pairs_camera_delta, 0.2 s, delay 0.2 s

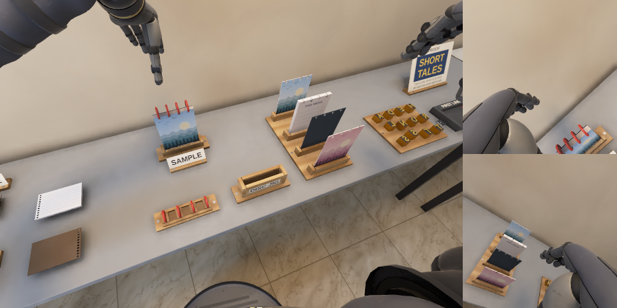R 328 -134 358, 0 60 80, -20 -78 59, 96, tips 15 -12 123, 21 106 124, 4 106 125, -13 107 122, -28 104 102. L -155 -193 468, 0 60 80, 20 78 -59, 96, tips 15 12 123, 21 -106 124, 4 -106 125, -13 -107 122, -28 -104 102. Base. Camera 555, 0 -60 -80

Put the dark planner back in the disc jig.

R: position x=+0 y=+0 z=+0 | L: position x=+0 y=+0 z=+0 | base forward=-11 left=+0 turn_left=+0.0
